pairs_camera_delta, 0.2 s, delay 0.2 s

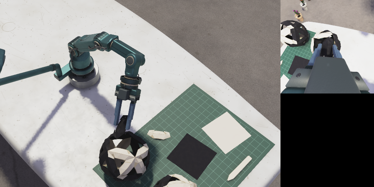R -65 109 1241, -18 95 24, -88 -26 39, 38. Camera 2027, 0 -59 -81

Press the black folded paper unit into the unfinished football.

position x=-22 y=+39 z=+15 rotation rx=-12.1 ry=+12.4 rz=+14.8 grip=-1
